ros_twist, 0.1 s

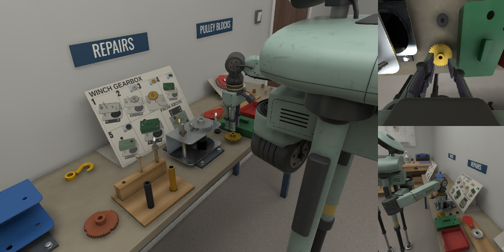R 503 -213 76, 0 -1 -100, -4 -100 1, 32. Base. Camera 29 531 536, 62 -63 -47, -73 -68 -5

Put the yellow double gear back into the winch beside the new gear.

twist: {linear: {x: 0.000, y: 0.001, z: -0.037}, angular: {x: 0.00, y: 0.00, z: 0.00}}
gripper: {position: 0.032}
cmd_vel: {linear: {x: 0.000, y: 0.000}, angular: {z: 0.00}}
